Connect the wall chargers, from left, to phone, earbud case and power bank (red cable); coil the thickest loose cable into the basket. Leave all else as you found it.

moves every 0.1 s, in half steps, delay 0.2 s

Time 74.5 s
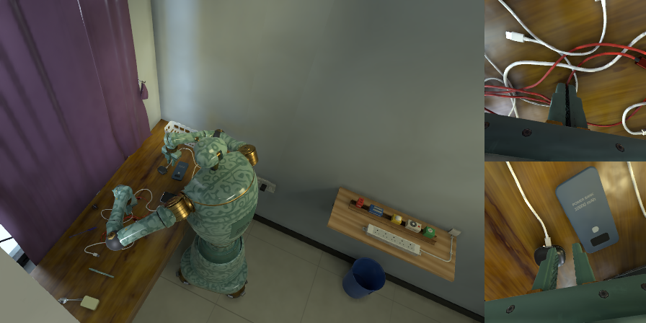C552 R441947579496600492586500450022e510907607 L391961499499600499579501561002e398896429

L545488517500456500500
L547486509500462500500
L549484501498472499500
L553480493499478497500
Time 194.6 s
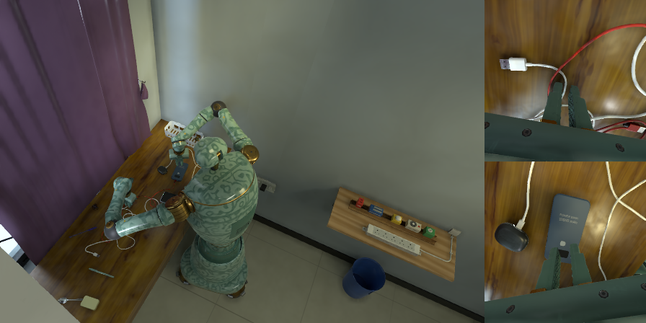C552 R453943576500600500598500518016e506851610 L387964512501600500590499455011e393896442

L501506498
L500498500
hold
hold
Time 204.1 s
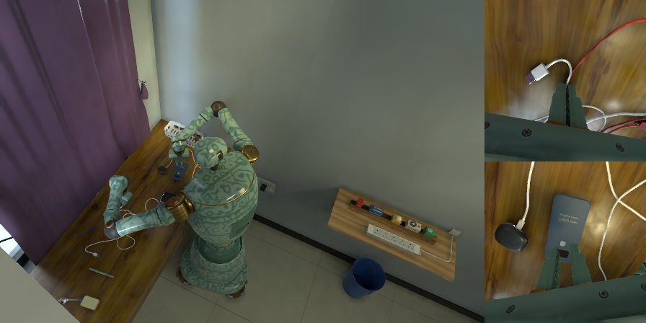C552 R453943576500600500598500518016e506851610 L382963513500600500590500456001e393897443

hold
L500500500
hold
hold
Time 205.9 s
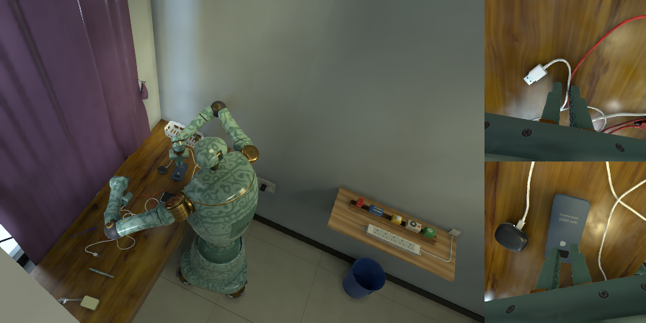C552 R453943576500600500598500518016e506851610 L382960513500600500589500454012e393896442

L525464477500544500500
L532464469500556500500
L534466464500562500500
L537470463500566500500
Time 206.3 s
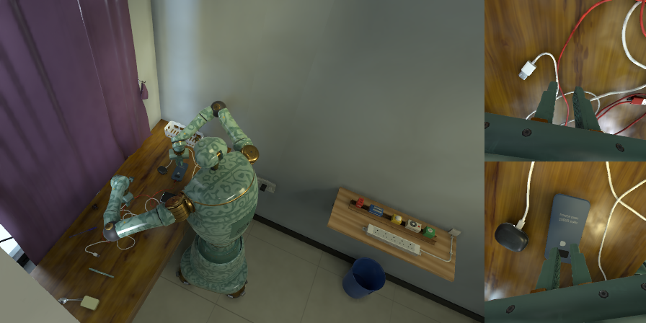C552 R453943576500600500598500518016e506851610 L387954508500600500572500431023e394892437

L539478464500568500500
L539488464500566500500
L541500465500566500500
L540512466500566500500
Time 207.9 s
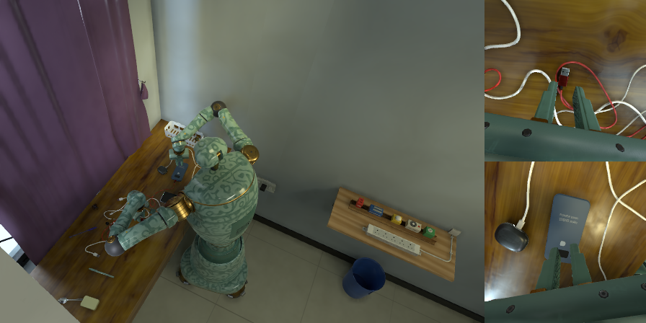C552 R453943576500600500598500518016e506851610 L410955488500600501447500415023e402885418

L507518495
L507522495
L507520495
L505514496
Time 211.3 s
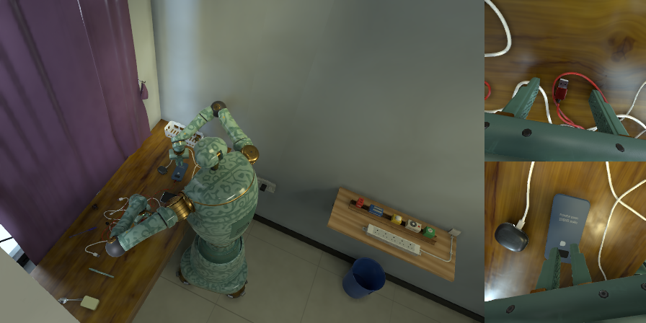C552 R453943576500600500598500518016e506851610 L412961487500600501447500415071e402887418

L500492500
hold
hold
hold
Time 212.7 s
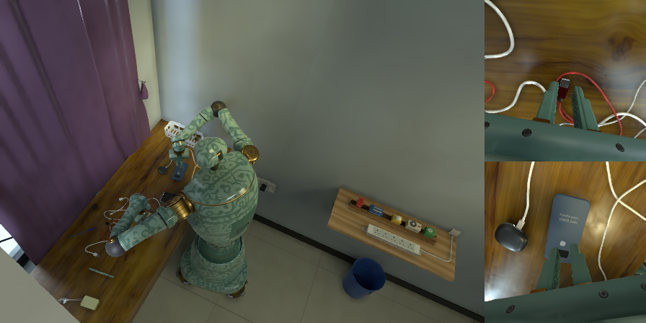C552 R453943576500600500598500518016e506851610 L412961487500600501445500416021e402887418

L500506500
L500506500
L502506501
L503506499
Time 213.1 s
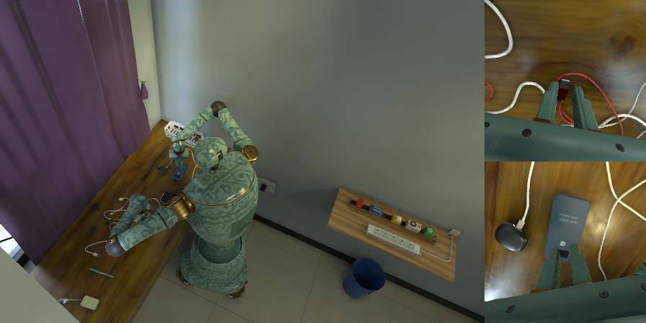C552 R453943576500600500598500518016e506851610 L412962487500600501445500416021e402887418

L501506498
L498506499
L500500500
hold
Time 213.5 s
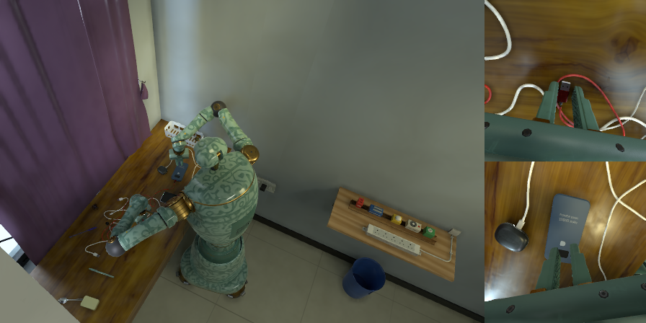C552 R453943576500600500598500518016e506851610 L412963487500600501445501416021e402888418

L500500500
hold
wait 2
L500500500499500502540
L500500500499500502540
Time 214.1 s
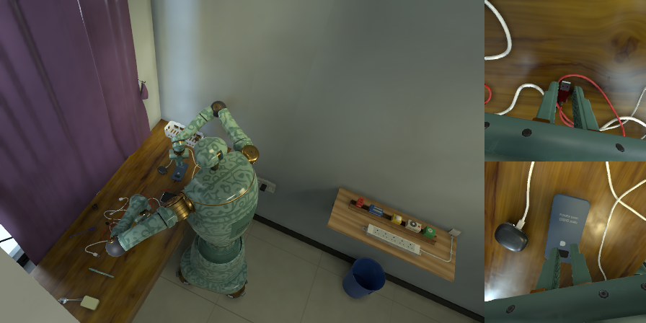C552 R453943576500600500598500518016e506851610 L412963487500600500445500416021e402888418

L500500500500500500540
L501502498500500500514
hold
hold
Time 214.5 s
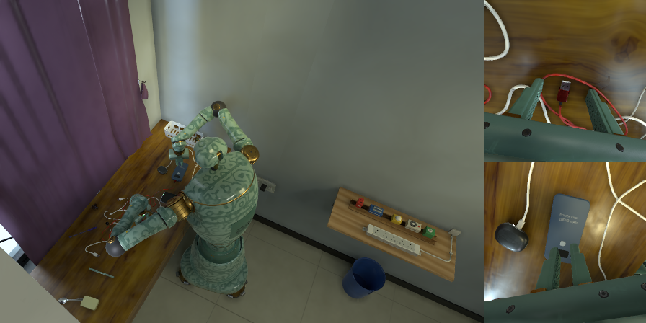C552 R453943576500600500598500518016e506851610 L412963487500600500445500416067e402888419

hold
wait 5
L500496500
L500490500
L500484500
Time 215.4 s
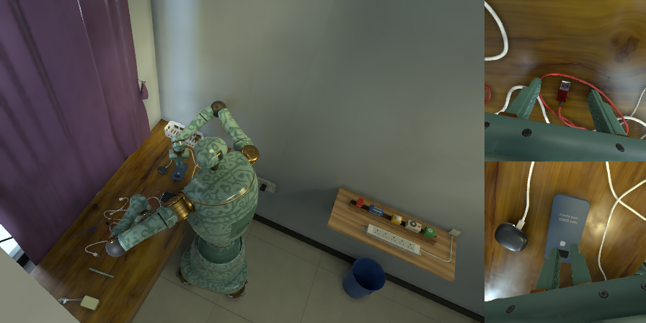C552 R453943576500600500598500518016e506851610 L412963487500600500445500416067e402888418

L500484500
L500490500
hold
hold
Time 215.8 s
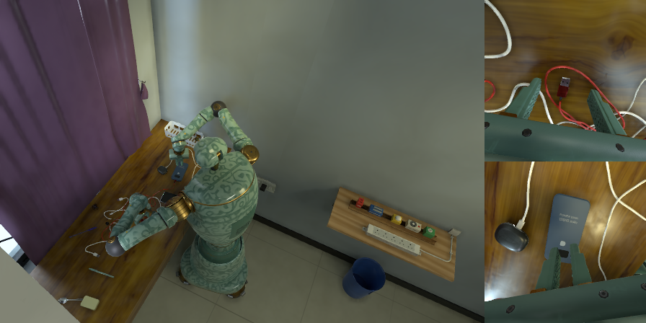C552 R453943576500600500598500518016e506851610 L412960487499600500445500416067e402887418

L496504503498500499460
L491508504498502499460
L489508508500502500460
L490508506500502500489
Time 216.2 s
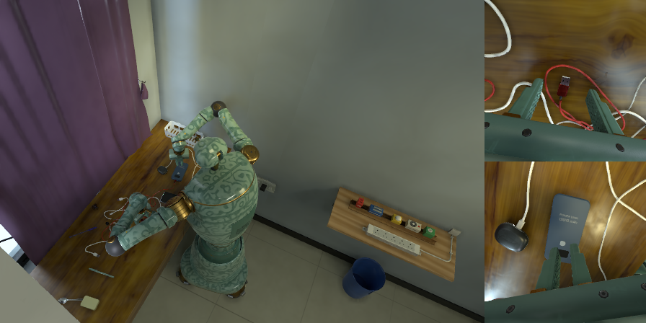C552 R453943576500600500598500518016e506851610 L411961488500600499445499417032e401888419

L495504504
L499502502
hold
hold
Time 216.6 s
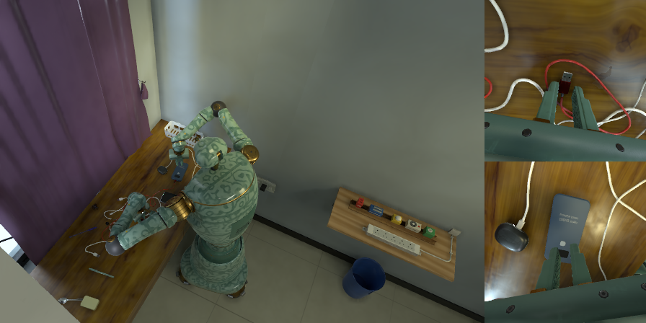C552 R453943576500600500598500518016e506851610 L410962489500600499444499417021e401889420

hold
L500502500
L500504500
L501506498
L501506498
L500498500
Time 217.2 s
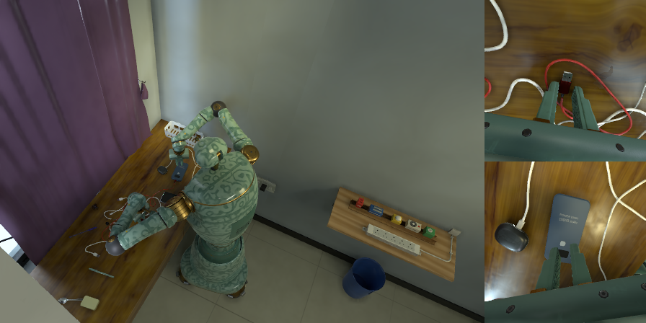C552 R453943576500600500598500518016e506851610 L409963489500600499444499417021e401889420

L501498498
hold
hold
hold
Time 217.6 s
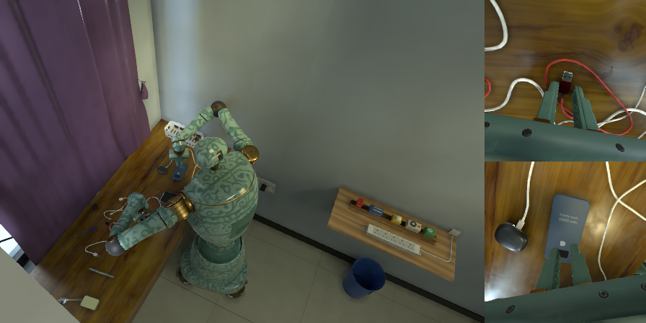C552 R453943576500600500598500518016e506851610 L409963489500600499444499417021e401889420

hold
L502500501500500500496
hold
L501500498500500500496
hold
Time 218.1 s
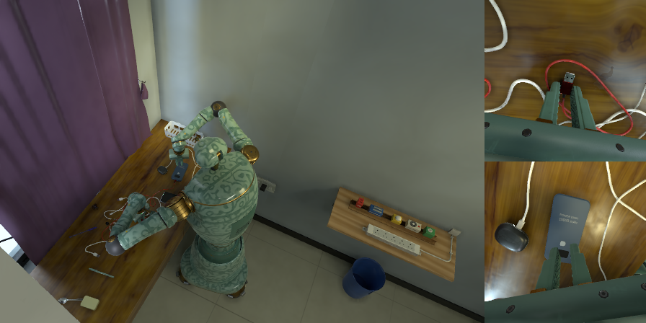C552 R453943576500600500598500518016e506851610 L410963489500600499444499417016e401889420

L500500500500500500496
L500500500
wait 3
L501500498500500500490
hold
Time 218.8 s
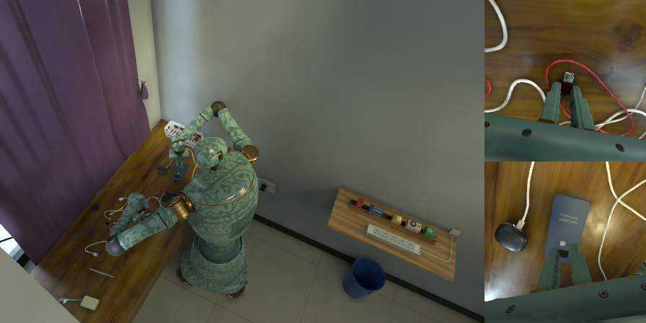C552 R453943576500600500598500518016e506851610 L410963489500600499444500417014e401889420

hold
L500500500
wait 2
L500500500499500502510
L500500500499500502504
L503500499500500500500
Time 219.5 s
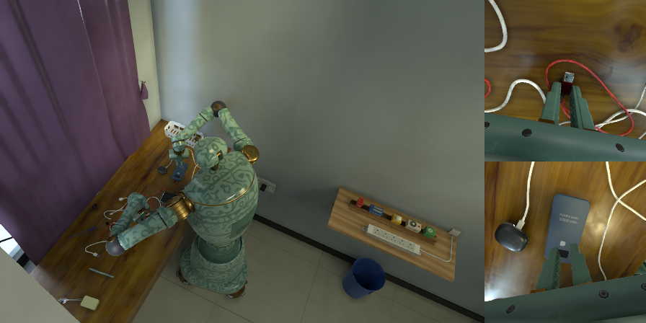C552 R453943576500600500598500518016e506851610 L409963489500600499444500417016e401889420

hold
hold
L500500500
hold
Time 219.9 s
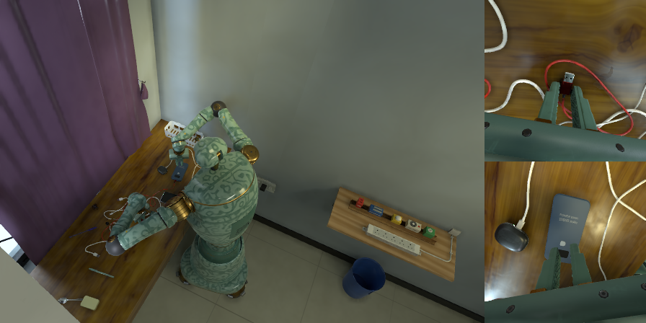C552 R453943576500600500598500518016e506851610 L410963489500600499444499417018e401889420

hold
hold
L500502500
L500506500
L501508498
L500498500
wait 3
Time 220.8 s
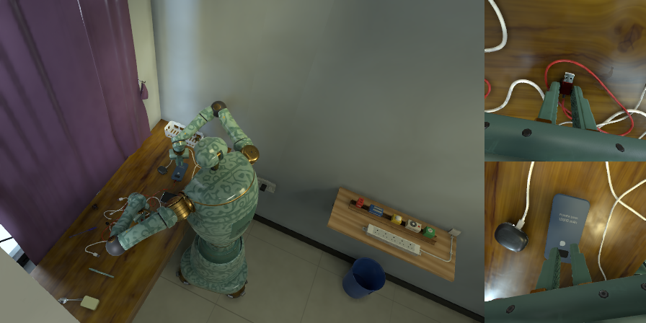C552 R453943576500600500598500518016e506851610 L409963489500600500444500417018e401889420

L501500498
hold
L501500498500500500496
hold
L500500500500500500496
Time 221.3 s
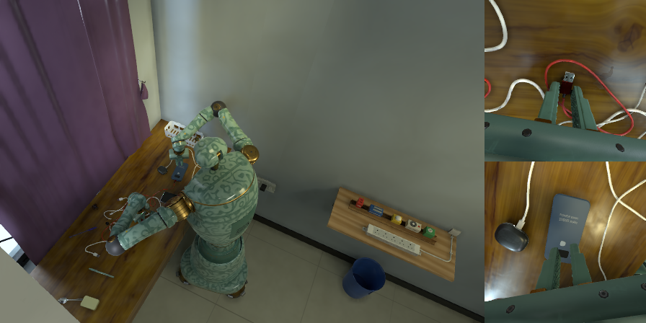C552 R453943576500600500598500518016e506851610 L409963489500600500444499417015e401889420

hold
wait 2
L501500498500500500490
hold
hold
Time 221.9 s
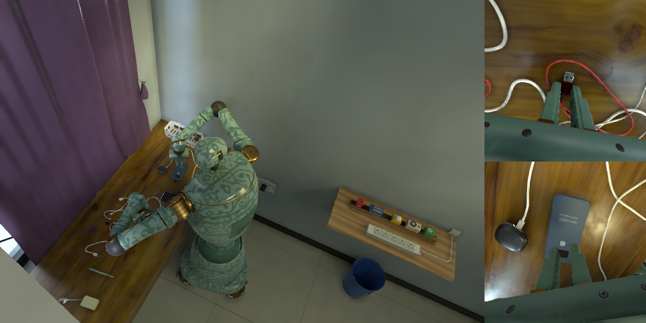C552 R453943576500600500598500518016e506851610 L410963489500600500444500417014e401889420

hold
L497498496
L496496491
L493498487
L493500487500500500510
L495500493500500500504
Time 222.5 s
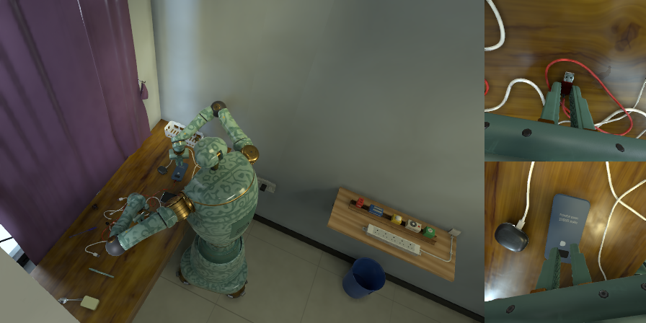C552 R453943576500600500598500518016e506851610 L409963487500600500444500417014e402888419

hold
hold
hold
hold
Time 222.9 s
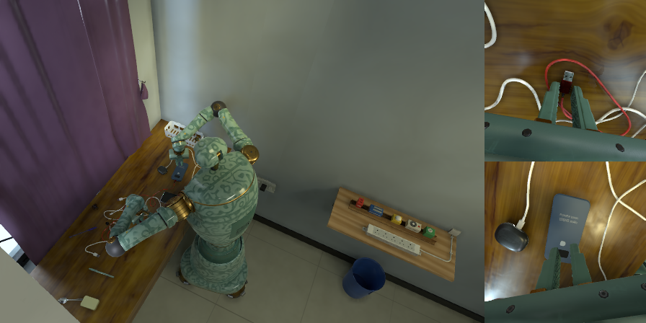C552 R453943576500600500598500518016e506851610 L408963486500600499444500417018e402887418

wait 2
L500500500
L500504500
L501506498
L500498500
hold
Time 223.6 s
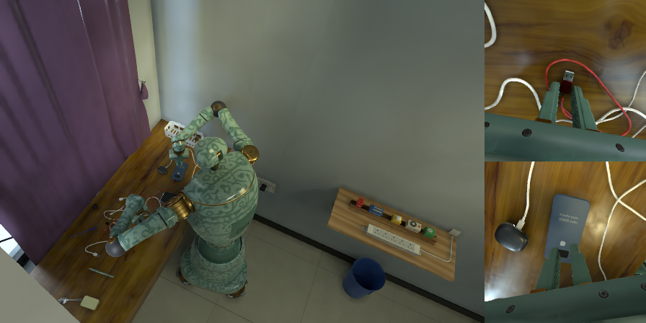C552 R453943576500600500598500518016e506851610 L408963486500600500444500417018e402887418

hold
L503500499
hold
hold
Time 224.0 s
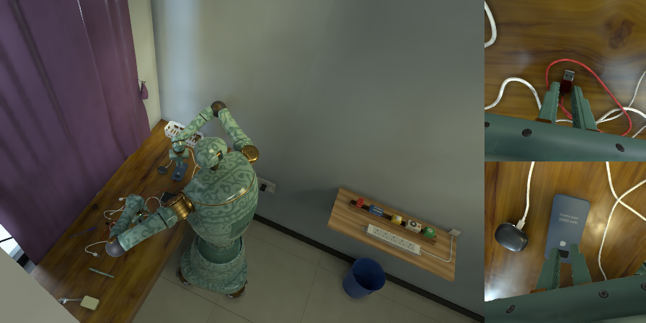C552 R453943576500600500598500518016e506851610 L408963487500600500444500417018e402887418

L501500498500500500496
hold
L501500498500500500496
hold
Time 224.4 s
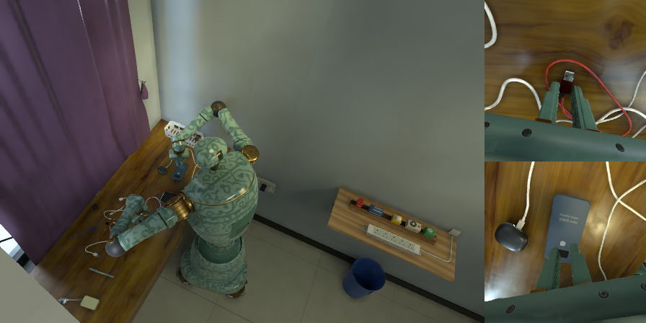C552 R453943576500600500598500518016e506851610 L408963486500600500444500417015e402887418

L500500500
hold
hold
L500500500499500502490
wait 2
L501490498
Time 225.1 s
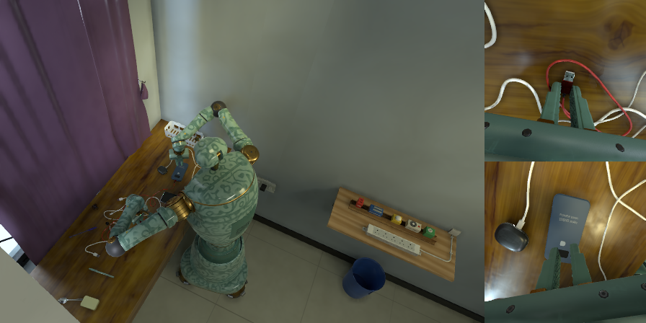C552 R453943576500600500598500518016e506851610 L408963487500600499444499417014e402887418

L505480496
L518478487
L534480477
L546490467
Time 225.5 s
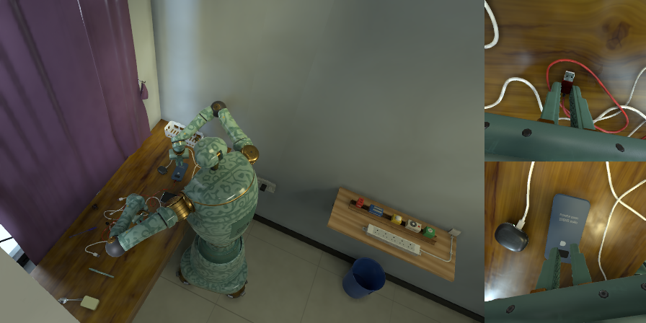C552 R453943576500600500598500518016e506851610 L409960485499600499444499417014e403885417

L539498473
L518500487
hold
hold
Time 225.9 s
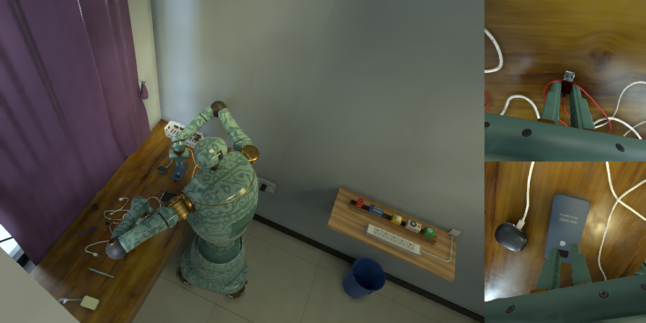C552 R453943576500600500598500518016e506851610 L417959480499600499444499417014e405881413

hold
L490500502
L477502506
L466506509
